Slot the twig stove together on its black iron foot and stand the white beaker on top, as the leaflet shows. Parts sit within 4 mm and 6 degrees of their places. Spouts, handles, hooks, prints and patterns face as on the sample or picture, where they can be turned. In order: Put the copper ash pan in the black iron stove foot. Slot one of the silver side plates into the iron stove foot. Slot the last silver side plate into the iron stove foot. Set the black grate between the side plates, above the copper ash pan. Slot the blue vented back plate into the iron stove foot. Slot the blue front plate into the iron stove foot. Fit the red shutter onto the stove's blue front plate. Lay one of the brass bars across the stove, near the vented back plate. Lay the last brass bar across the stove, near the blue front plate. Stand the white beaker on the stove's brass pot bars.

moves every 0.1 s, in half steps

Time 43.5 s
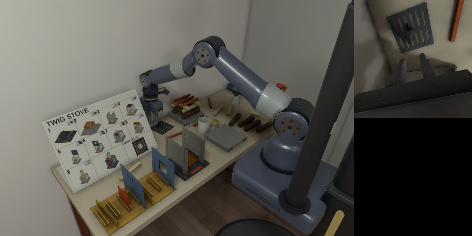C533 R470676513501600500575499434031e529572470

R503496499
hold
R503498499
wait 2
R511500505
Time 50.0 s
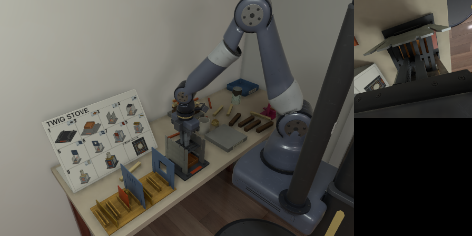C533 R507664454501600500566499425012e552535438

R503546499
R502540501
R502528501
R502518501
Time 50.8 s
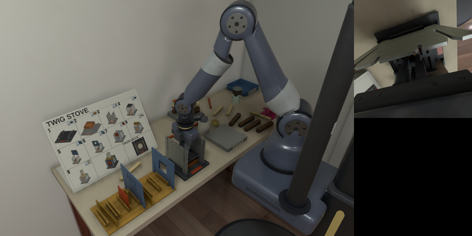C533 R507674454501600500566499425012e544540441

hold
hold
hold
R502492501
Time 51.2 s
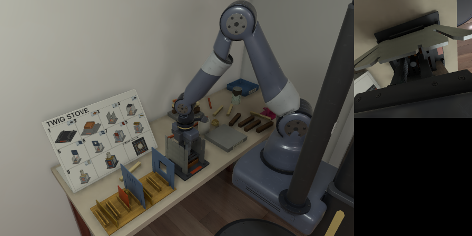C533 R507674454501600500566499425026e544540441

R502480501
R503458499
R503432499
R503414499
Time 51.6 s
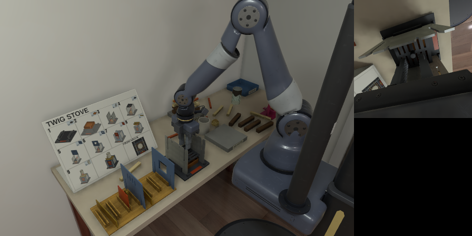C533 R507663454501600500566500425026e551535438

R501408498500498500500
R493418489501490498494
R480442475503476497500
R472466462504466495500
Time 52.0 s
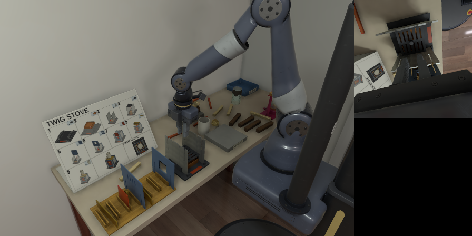C533 R504647450502600502574500433020e562529433

R467484458506464494500
R467494458506464495500
R467498458506464495500
R469496459508464496500
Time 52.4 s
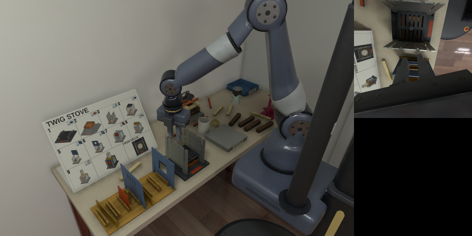C533 R496646441505600508590499456020e558531429

R467496458507462498500
R467496458507462498500
R468494461507464498500
R468494461507464498500
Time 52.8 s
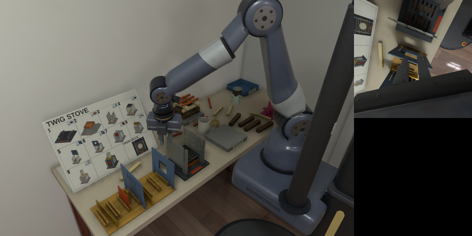C533 R489645432504599515599498483020e553533424

R467494458506464500500
R465496458506462500500
R466496460508462500500
R464494460508464500500
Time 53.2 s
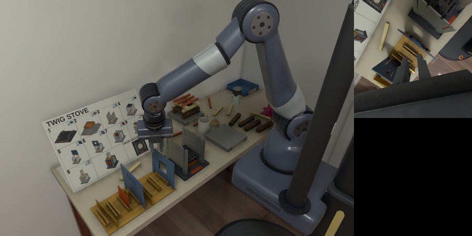C533 R481644423500598521599498512020e549535418

R467494458508464500500
R465494458508464502500
R463494457508462502500
R463494457508462502500
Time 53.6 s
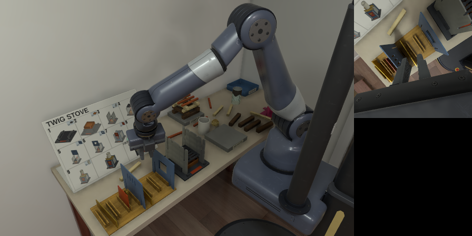C533 R472643413493596526592496539020e546538413

R465496458507464504500
R464500460505464504500
R461508463505464504500
R466520475505472504500
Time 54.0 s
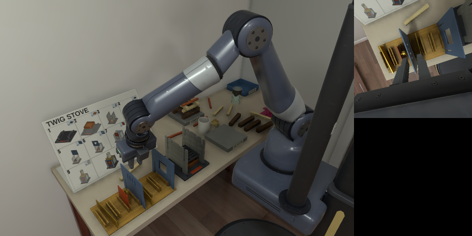C533 R465644406485595527580496559020e543541408

R480524492503484503500
R493520502
hold
hold
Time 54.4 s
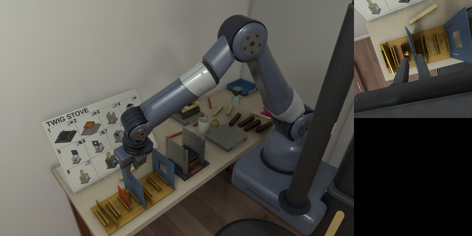C533 R461648404482594527576496565020e540543407

hold
hold
hold
R501500503
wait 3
R501508504499500502500
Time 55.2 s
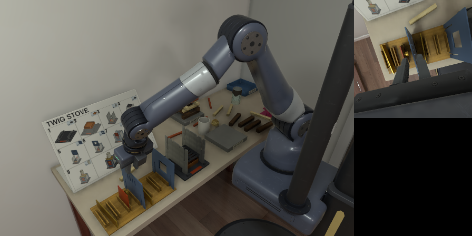C533 R461648405482594527576496565020e540543407

R498516506
R496524507
R495530509
R495530509
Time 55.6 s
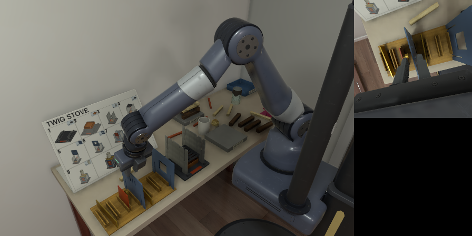C533 R460654406481594527576497565020e537545407

R497530510
R498524508
R498518506
R499508504
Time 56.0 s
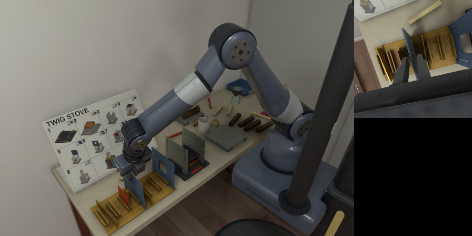C533 R459659408481594527576497565020e534548407

hold
hold
R502498501500500500480
hold
hold
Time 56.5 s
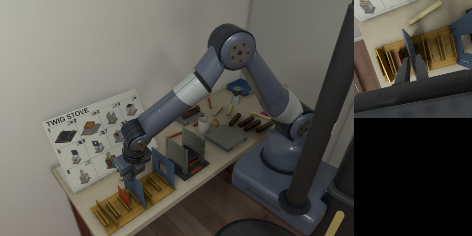C533 R459660408481594527576497565010e534548407

hold
hold
hold
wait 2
R502488501
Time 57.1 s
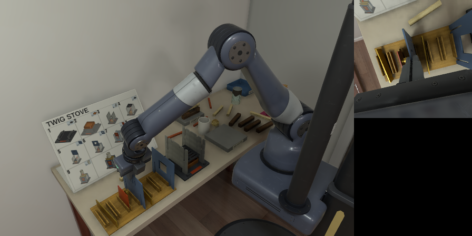C533 R459660408481594527576496565002e534548407

R502472501
R501448503
R505428506500502500500
R511414512499508502500
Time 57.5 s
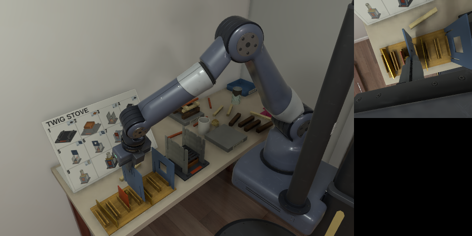C533 R460647409482594527577497564002e538544409

R516410522499516502500
R525416535500526500500
R531426543500532500500
R534444546500536500500
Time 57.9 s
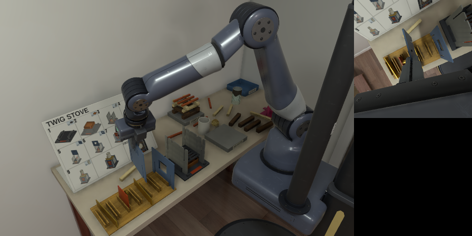C533 R465630416487594530588497547002e547537413

R533458548500536500500
R533470548500536500500
R535474549499538502500
R534478546499536502500
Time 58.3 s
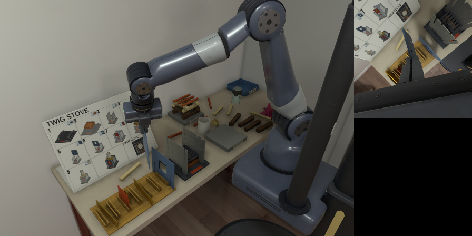C533 R471625425494594532597498524002e552534417

R535478549500536500500
R534480546500536500500
R534480546502536501500
R534482546502536501500
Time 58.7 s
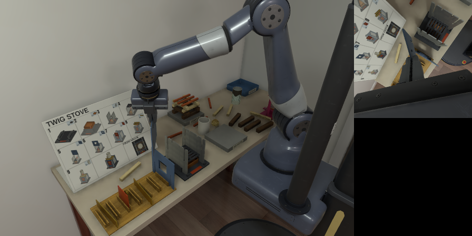C533 R480620437504594533600499493002e556531421

R534482546500536500500
R534480546500536500500
R536480547500536500500
R534480544500536500500
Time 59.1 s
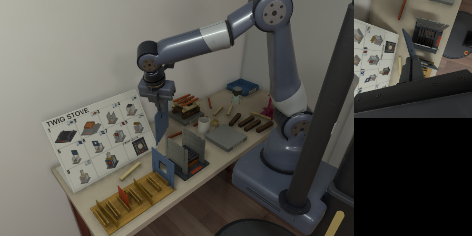C533 R487616447513594531594499466002e559530424

R534482544500536500500
R534482546502536501500
R534484546502536501500
R534490544500536500500
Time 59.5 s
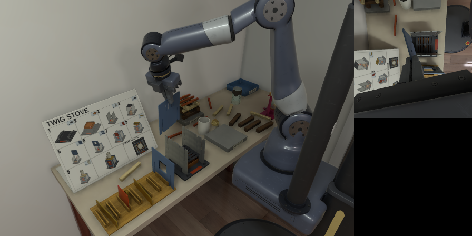C533 R494613456520594527581499441002e562529428

R534502544500536500500
R530526539500532500500
R521544527500524500500
R512542516502512501500
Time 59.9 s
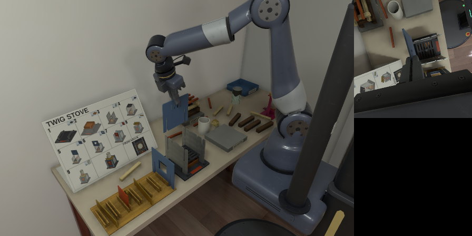C533 R499619463525594522567499426002e561529432

R506532508502504501500
R504514501
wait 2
R503498499
hold
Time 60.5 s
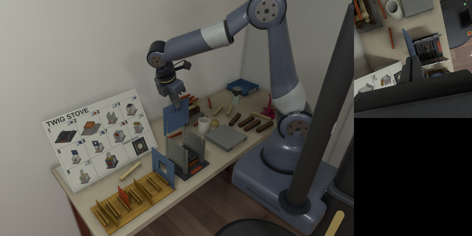C533 R500623464526594522566500425002e559530432

R502502501
R502510501498500499500
R504518501
R504520501
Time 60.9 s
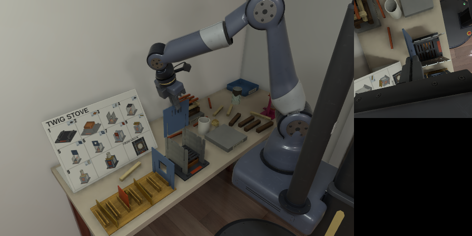C533 R500625464526594522566499425002e558531433

R503524499
R503530499
R502540501
R502548501
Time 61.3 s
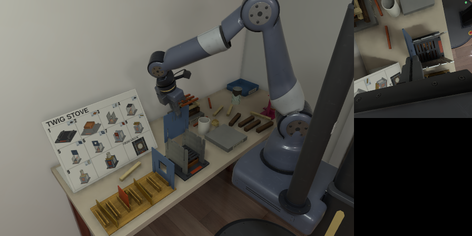C533 R500633464526594522566499425002e555532433

R502554501
R502552501
R504554499
R504556499
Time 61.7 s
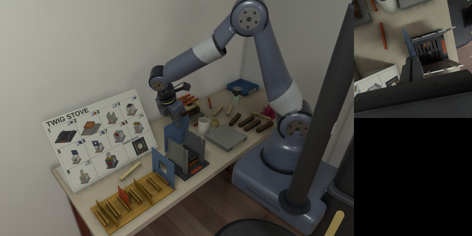C533 R500646464526594522566499425002e549536435

R502552501
R502548501
R502536501
R502524501
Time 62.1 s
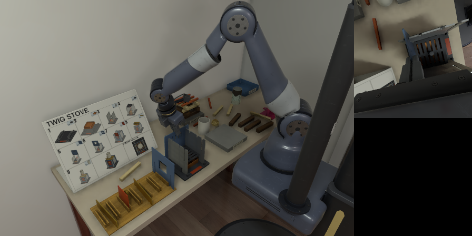C533 R500656464526594522566499425002e543540436

R502512501
hold
R503500499
hold
